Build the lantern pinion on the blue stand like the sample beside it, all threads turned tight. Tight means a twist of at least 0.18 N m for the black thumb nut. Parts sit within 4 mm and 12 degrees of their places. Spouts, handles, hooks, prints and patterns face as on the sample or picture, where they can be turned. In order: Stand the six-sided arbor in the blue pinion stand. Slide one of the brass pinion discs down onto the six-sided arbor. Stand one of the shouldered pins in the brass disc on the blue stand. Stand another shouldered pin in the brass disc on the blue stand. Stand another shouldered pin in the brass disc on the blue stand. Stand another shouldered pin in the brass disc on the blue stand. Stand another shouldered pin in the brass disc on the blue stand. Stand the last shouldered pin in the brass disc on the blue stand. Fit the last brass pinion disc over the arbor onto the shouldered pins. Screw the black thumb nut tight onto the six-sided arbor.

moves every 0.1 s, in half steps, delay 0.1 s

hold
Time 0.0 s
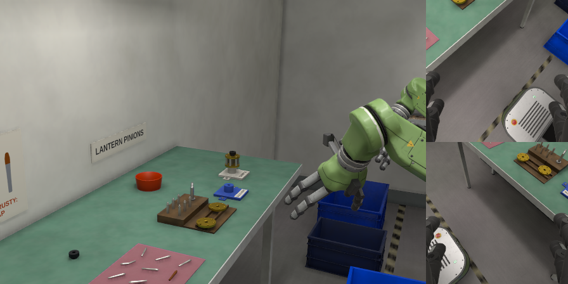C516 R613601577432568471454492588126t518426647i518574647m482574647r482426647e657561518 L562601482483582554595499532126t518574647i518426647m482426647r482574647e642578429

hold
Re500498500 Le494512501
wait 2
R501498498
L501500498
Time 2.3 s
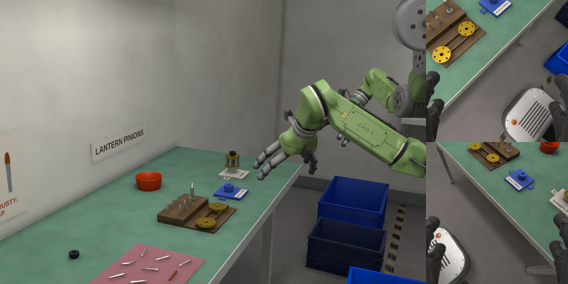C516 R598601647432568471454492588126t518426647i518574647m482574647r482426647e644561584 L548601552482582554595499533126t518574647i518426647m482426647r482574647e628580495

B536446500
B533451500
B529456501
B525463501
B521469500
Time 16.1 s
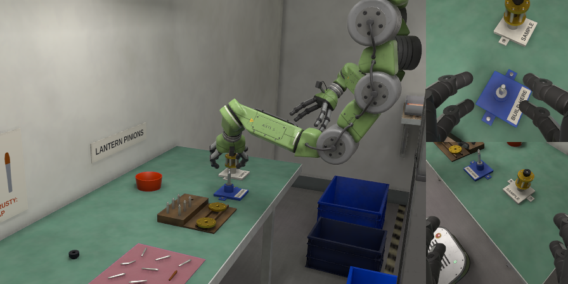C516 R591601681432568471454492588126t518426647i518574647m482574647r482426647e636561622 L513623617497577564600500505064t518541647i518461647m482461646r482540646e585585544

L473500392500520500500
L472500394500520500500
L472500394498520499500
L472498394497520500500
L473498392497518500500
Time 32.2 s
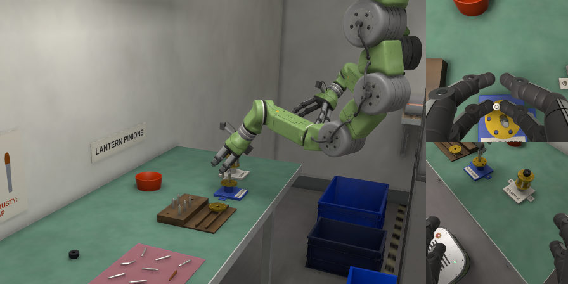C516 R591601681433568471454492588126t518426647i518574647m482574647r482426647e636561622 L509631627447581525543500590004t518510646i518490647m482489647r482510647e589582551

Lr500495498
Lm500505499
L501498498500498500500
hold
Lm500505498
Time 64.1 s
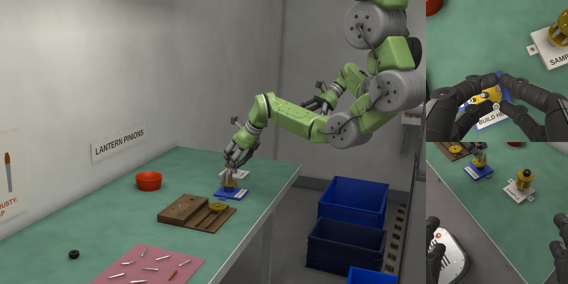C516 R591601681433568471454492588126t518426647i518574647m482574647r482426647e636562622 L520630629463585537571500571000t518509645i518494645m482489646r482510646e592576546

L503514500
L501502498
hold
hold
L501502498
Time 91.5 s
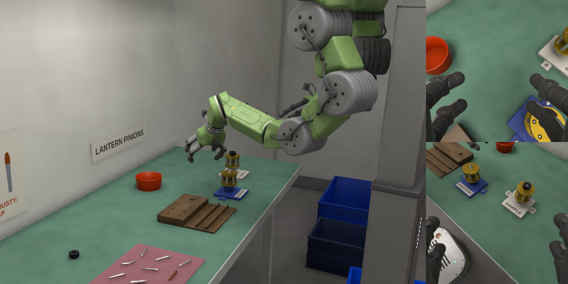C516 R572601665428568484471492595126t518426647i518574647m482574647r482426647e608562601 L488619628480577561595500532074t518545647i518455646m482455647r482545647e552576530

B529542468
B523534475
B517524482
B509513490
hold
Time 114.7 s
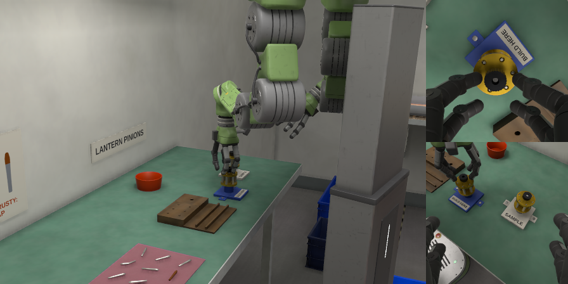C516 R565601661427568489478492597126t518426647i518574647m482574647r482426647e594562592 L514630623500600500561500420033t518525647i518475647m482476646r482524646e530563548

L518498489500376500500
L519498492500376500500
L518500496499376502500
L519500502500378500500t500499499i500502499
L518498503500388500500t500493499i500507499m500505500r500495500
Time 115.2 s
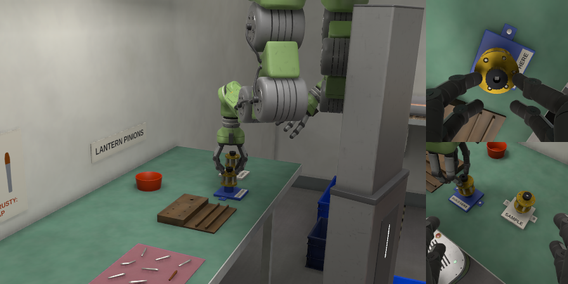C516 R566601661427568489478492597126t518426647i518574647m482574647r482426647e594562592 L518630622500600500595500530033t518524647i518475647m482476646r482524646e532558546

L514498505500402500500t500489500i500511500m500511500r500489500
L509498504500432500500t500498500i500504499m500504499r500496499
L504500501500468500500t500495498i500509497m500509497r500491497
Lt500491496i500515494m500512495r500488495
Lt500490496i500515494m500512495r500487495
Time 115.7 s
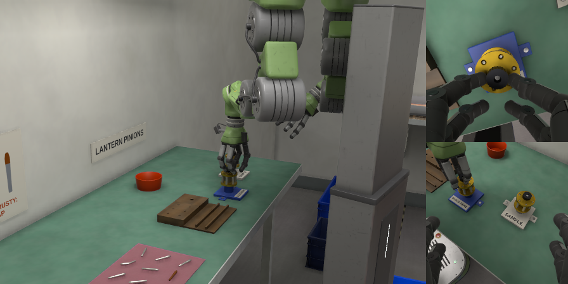C516 R566601661427568489478492597126t518426647i518574647m482574647r482426647e594562592 L520630623500600500568500573020t518518646i518482646m482485645r482516645e532556548

Lt500489497i500515495m500510497r500490497
L498498496500522500500t500488496i500516494
L493498492500556500500
L489498492500586500500
L484498491501608498500
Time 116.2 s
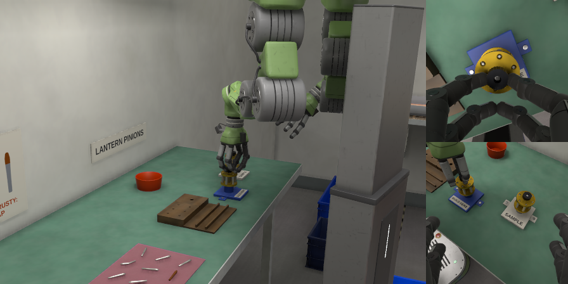C516 R566601661427568489478492597126t518426647i518574647m482574647r482426647e594562592 L519630622500600500590500545018t518517646i518483646m482494642r482507642e532557547

L482498494501618498500
L481498498502622501500
L483498502502622501500
L485498506500622500500
L489498512500622500500
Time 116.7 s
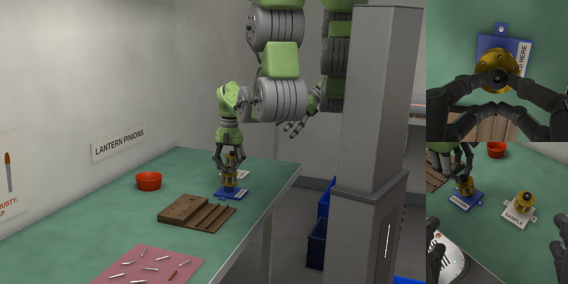C516 R565601661427568489478492597126t518426647i518574647m482574647r482426647e594562592 L514630622500600500581500442018t518517646i518482646m482494642r482507642e530561547

L490498513500622500500
L495498514500622500500
L498498516500624500500
L504498515500622500500
L506498515500622500500
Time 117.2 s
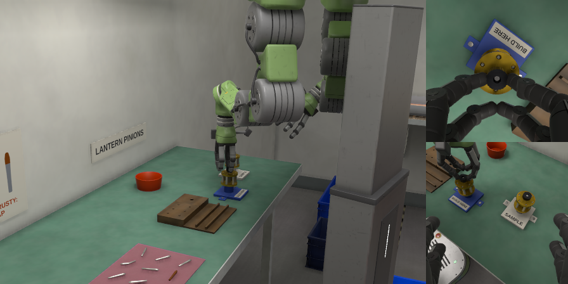C516 R565601661427568489478492597126t518426647i518574647m482574647r482426647e593562592 L513630627500600500484500401018t518517646i518482646m482494642r482507642e529564552

L510498513500622500500
L513498512500622500500
L516498509500622500500
L516498505498622499500
L517498500498622499500
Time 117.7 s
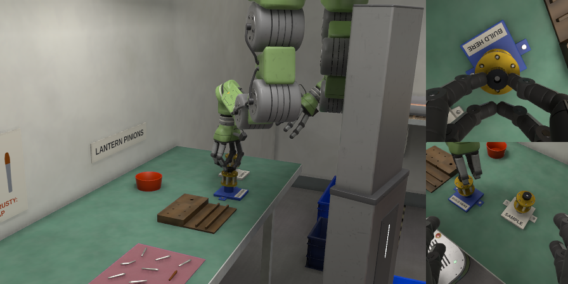C516 R565601661427568489478492597126t518426647i518574647m482574647r482426647e594562592 L515630630499600500409499459018t518517646i518482646m482494642r482507642e530567555

L520498497501622498500
L519498492501622498500
L517498488500622500500
L515498486500622500500
L513498482500622500500
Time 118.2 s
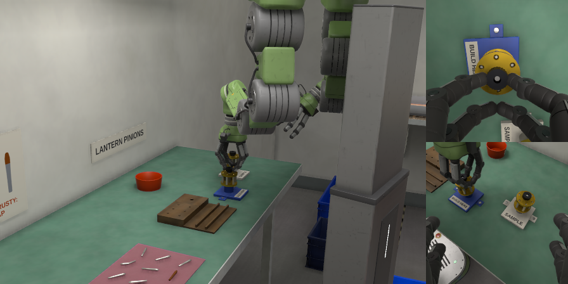C516 R566601661427568489478492597126t518426647i518574647m482574647r482426647e594562592 L520630630500600500423500564018t518517646i518482646m482494642r482507642e531571553

L509498482500620500500
L506498479500620500500t500490496i500516494
L501498478500612500500t500495498i500508497m500502499r500498499
L499498482500598500500t500501500i500499500m500499500r500501500
L497498488500568500500
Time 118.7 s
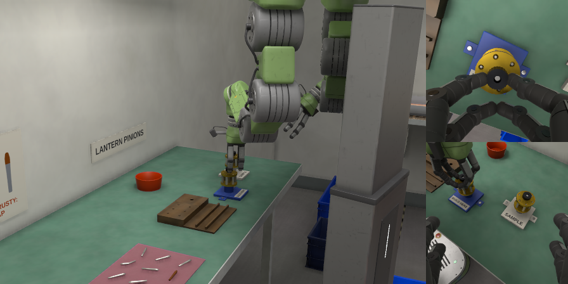C516 R565601661427568489478492597126t518426647i518574647m482574647r482426647e594562592 L522630625500600501517500599019t518518646i518482646m482494642r482507642e532575548

Lt500501500i500498500m500498500r500502500
L500498497500508500500t500501500i500498500m500498500r500502500
Lt500503500i500496500m500496500r500504500
Lt500506500i500495500m500489502r500511502
L501500498500498500500m500487503r500512503
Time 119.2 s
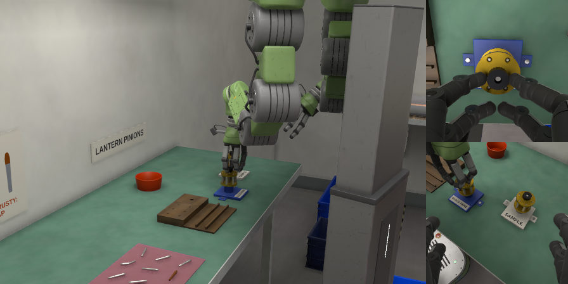C516 R565601661427568489478492597126t518426647i518574647m482574647r482426647e594562592 L521630624500600500539500592028t518522646i518478646m482489643r482512643e532576548

Lt500502500m500488503r500511503
L502498501500478500500m500492502r500507502
L504498505500444500500
L502498511500414500500m500498501r500503501
L499500514500392500500
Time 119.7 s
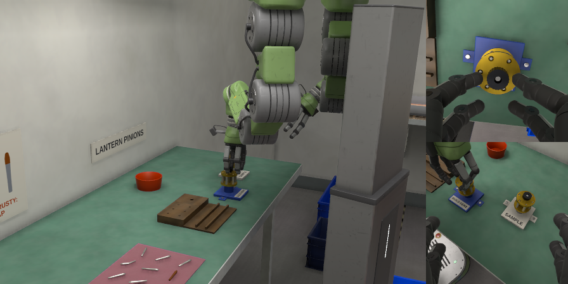C516 R565601661427568489478492597126t518426647i518574647m482574647r482426647e594562592 L522630626500600500513500599033t518525646i518476646m482477646r482523646e532574550

L496498515500380500500
L495500514500378500500
L490498513500378500500
L487498510502378501500
L484498505500378503500
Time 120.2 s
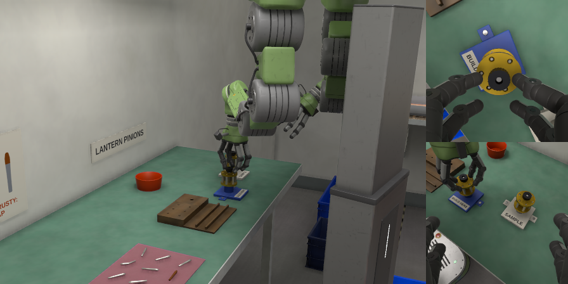C516 R565601661427568489478492597126t518426647i518574647m482574647r482426647e594562592 L519630630500600500413500549033t518524646i518476646m482476646r482524646e531569554

L482500501500378500500
L481498498500376500500
L482500494500376500500
L486498489500378500500
L486498485502378501500
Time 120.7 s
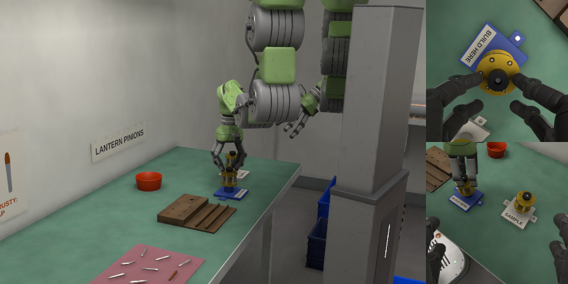C516 R565601661427568489478492597126t518426647i518574647m482574647r482426647e594562592 L515631630500600500412500453033t518524646i518476646m482476646r482524646e529565554

L488498483502378501500
L492500481500378500500
L497498480500378500500e501492486
L500498480500378500500e502494484
L504500478500378500500
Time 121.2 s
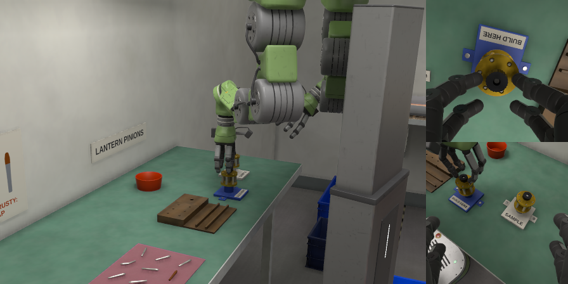C516 R565601661427568489478492597126t518426647i518574647m482574647r482426647e594562592 L513630626500600500503500400033t518524646i518476646m482476646r482524646e529562551

L507500480500378500500
L513500482500378500500
L515498486500378500500e505500486
L517498488500376500500e506508489
L518500493500378500500e506508492
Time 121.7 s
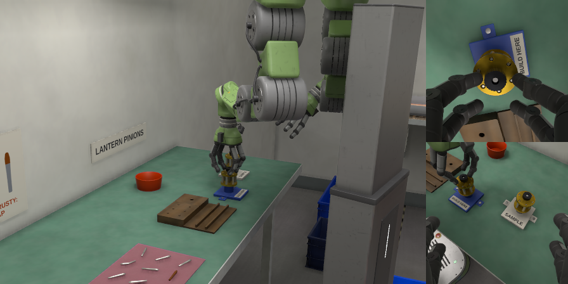C516 R566601660427568489478492597126t518426647i518574647m482574647r482426647e594562592 L516631622500600500595500468033t518524646i518476646m482476646r482524646e531561546

L518498499500378500500e504502498
L519500502500378500500e504500501
L518498503500386500500t500494500i500505500m500506500r500494500e504496505
L514498505500400500500t500489500i500511500m500511500r500489500
L509498504500432500500t500497499i500504499m500504499r500495499
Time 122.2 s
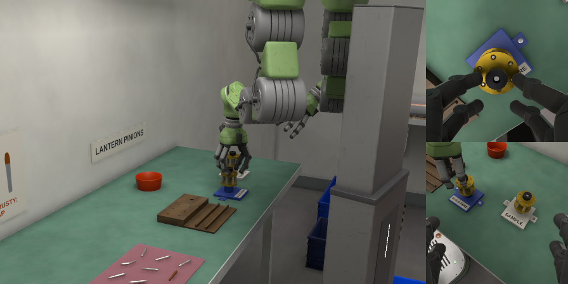C516 R565601661427568489478492597126t518426647i518574647m482574647r482426647e594562592 L520630623500600500581500559028t518522647i518477646m482478646r482522647e532560547

L504500501500470500500t500494498i500510497m500510497r500490497
Lt500491496i500515494m500513495r500487495
Lt500489496i500516494m500513495r500487495
Lt500489496i500516494m500510496r500490496
L498498496500520500500t500488496i500516495
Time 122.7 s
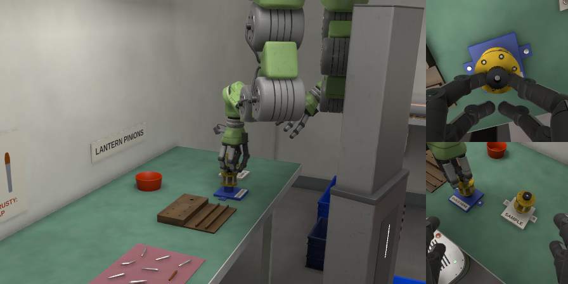C516 R565601661427568489478492597126t518426647i518574647m482574647r482426647e594562592 L521631623500600500566500575020t518518646i518482646m482493642r482507642e532559547

L495498494500552500500
L489498492500582500500
L486498492500602500500
L484500495500610500500t500490496i500518493
L482500497500614500500
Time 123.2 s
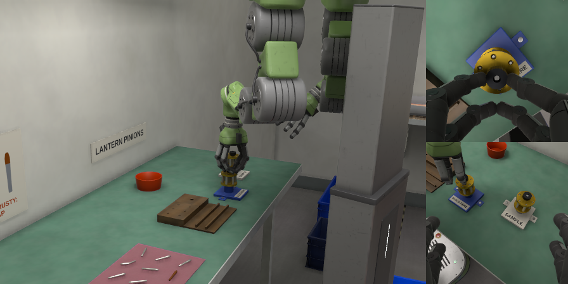C516 R565601661427568489478492597126t518426647i518574647m482574647r482426647e594562592 L518631622500600500598500522019t518517646i518481646m482494642r482506642e531562546

L484498501501614498500
L486498505501614498500
L487500508500616500500
L489500512500616500500
L493498512500614500500
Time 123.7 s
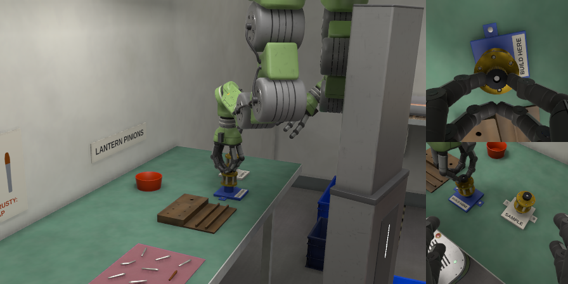C516 R565601661427568489478492597126t518426647i518574647m482574647r482426647e593562592 L514631623500600500568500427019t518517646i518481646m482494642r482506642e530565548

L496498515500616500500
L501498516500616500500
L504498515500616500500
L508500513501614498500
L510500513501614498500
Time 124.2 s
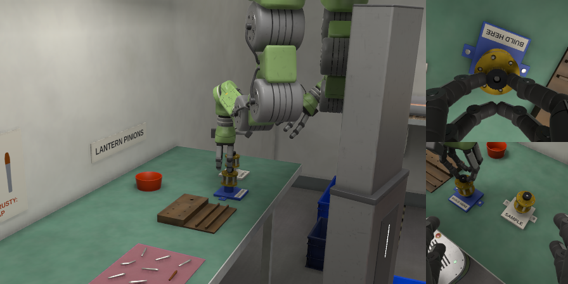C516 R565601661427568489478492597126t518426647i518574647m482574647r482426647e593562592 L513631628500600500472500404019t518517646i518482646m482494642r482506642e529568552

L513498510500616500500
L514498508500616500500
L516500505500614500500
L519500502500614500500
L520498497500614500500
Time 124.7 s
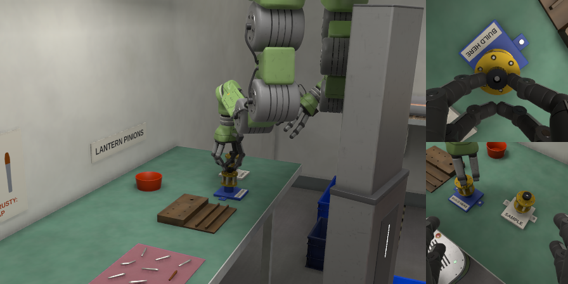C516 R566601661427568489478492597126t518426647i518574647m482574647r482426647e594562592 L517631631500600500401500486019t518517646i518482646m482494642r482506642e530570555

L519498494500616500500
L517498490500614500500
L515498486500614500500
L514498485500614500500
L510500483500616500500
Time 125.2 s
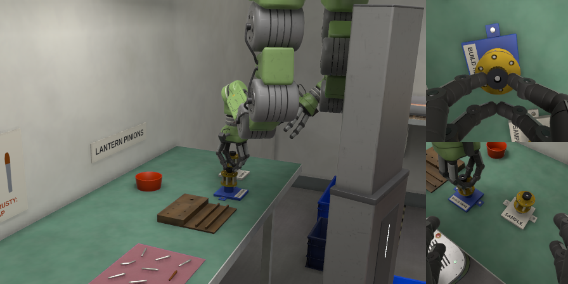C516 R566601661427568489478492597126t518426647i518574647m482574647r482426647e594562592 L521631629500600500438500578019t518517646i518482646m482494642r482506642e532574553

L506498482500614500500
L503498480500614500500i500516494
L502498481500606500500t500495498i500508497m500502499r500498499
L498498483500592500500t500501500i500500501m500499500r500501500
L497498488500562500500i500499500
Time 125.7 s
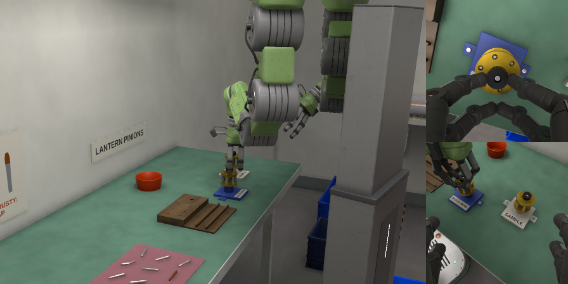C516 R566601661427568489478492597126t518426647i518574647m482574647r482426647e594562592 L522631625500600501529499596021t518519646i518482646m482493642r482507642e532578549

L498498493500530500500t500501500i500498500m500498500r500502500
Lt500502500i500498499m500498500r500502500e500518507
Lt500503499i500496499m500497500r500504500e500518507
Lt500505500i500496500m500489502r500511502e501512506
Lt500503500m500488503r500512503
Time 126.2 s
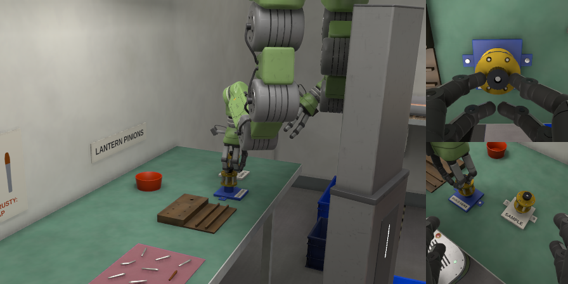C516 R565601661427568489478492597126t518426647i518574647m482574647r482426647e594562592 L521631624500600500542500591029t518522646i518478646m482489643r482512643e532579549

Lm500488504r500511504
Lm500492503r500507503e499508504
L502498501500478500500r500505501
L504498505500444500500
L503498512500412500500r500502500
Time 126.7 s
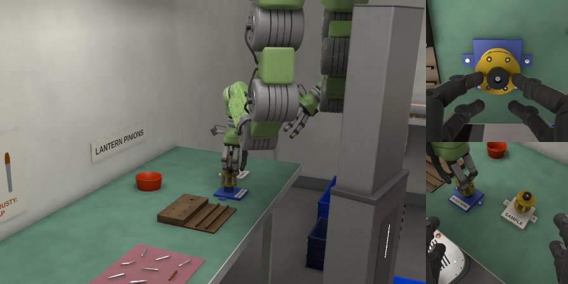C516 R565601661427568489478492597126t518426647i518574647m482574647r482426647e594562592 L522631625500600500524500597032t518524646i518476646m482477647r482524646e532578549

L502500514500392500500m500499500
L496498515500382500500
L492500514500378500500
L489500512500378500500
L487500510502378501500
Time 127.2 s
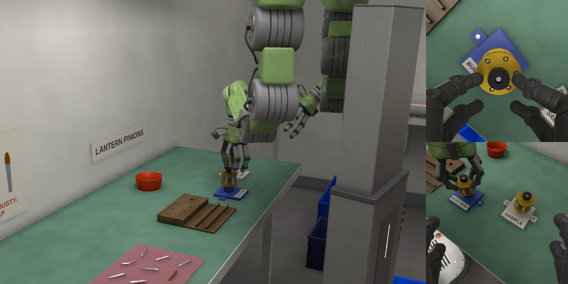C516 R566601661427568489478492597126t518426647i518574647m482574647r482426647e594562592 L521631629500600500436500577032t518524646i518476646m482476647r482524646e531574553

L485498506502378501500
L483498502500378500500
L482498497500378500500
L482498494499378502500
L484498491500378500500
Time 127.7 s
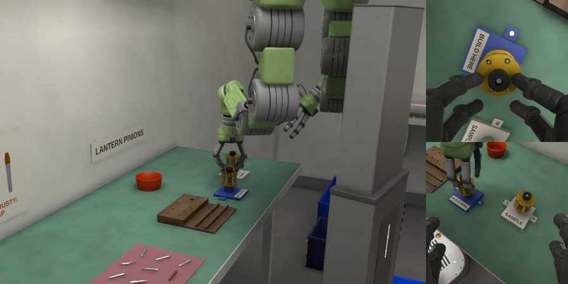C516 R565601661427568489478492597126t518426647i518574647m482574647r482426647e594562592 L516631630500600500403500477032t518524646i518476646m482476647r482524646e530569555

L487498488500378500500
L488498483502378501500
L490500480502376501500
L496498479500378500500
L500498480500378500500
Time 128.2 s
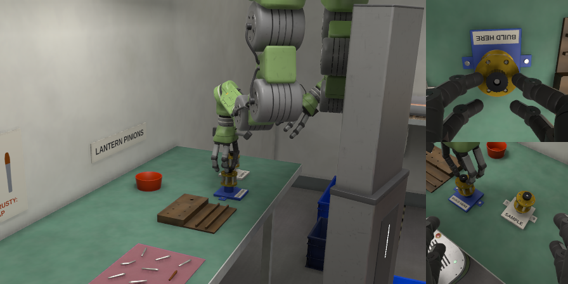C516 R565601661427568489478492597126t518426647i518574647m482574647r482426647e594562592 L513631627500600500477500403032t518524646i518476646m482476647r482524646e529566551

L504498481500378500500
L507500480500378500500
L510500483500378500500
L514500485500378500500
L517498488500378500500
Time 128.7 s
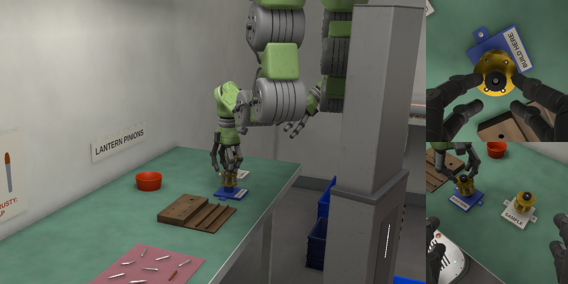C516 R565601661427568489478492597126t518426647i518574647m482574647r482426647e594562592 L515631623500600500577500436032t518524646i518476646m482476647r482524646e531562547

L519498492500378500500
L520498497500376500500
L519498502500376500500m500501500
L516500502500386500500t500495500i500505500m500506500r500495500
L514500505500402500500t500489500i500510500m500511500r500489500
